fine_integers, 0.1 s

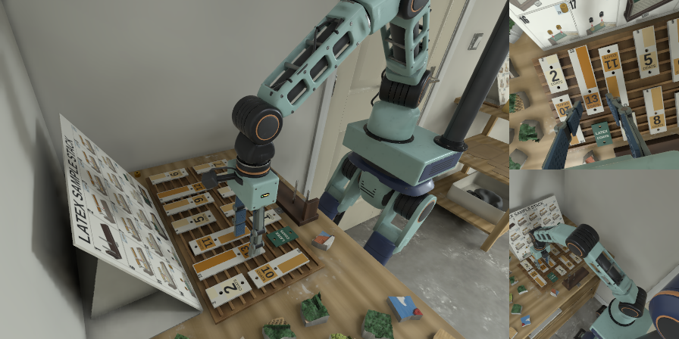R 582 84 58, 1 -1 -100, -1 -100 1, 55. Base. Camera 832 460 533, -47 -69 -55, -85 52 7
58171,8362,5839,31353,-151,82,5463,0,0,0

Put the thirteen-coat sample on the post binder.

57865,9014,5839,31393,-146,53,5414,-6,22,0
